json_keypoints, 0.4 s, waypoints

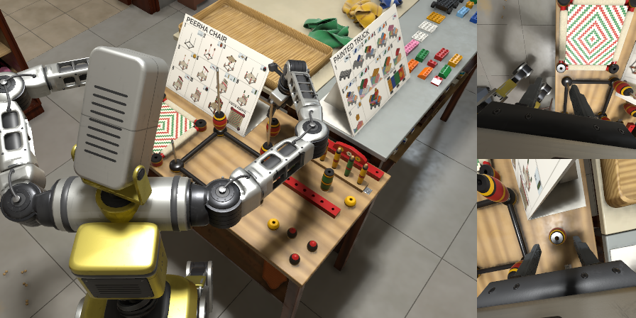R 572 -394 854, 18 19 -97, 75 -67 0, 63. L 441 51 947, 0 0 -100, 59 -81 0, 54. Base. Camera -477 -252 1899, 62 -1 -78, -1 -100 0
{"right": {"points": [550.9, -417.1, 969.5, 541.2, -366.4, 853.5, 603.2, -421.9, 853.9]}, "left": {"points": [440.8, 51.2, 1067.1, 462.6, 21.3, 947.0, 419.0, 81.5, 947.2]}, "base": [0.0, 0.0, 0.000]}

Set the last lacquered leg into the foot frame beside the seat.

{"right": {"points": [550.9, -417.1, 962.8, 541.0, -366.5, 846.7, 603.2, -421.7, 847.2]}, "left": {"points": [440.7, 51.2, 1066.3, 462.5, 21.3, 946.3, 418.9, 81.6, 946.4]}}
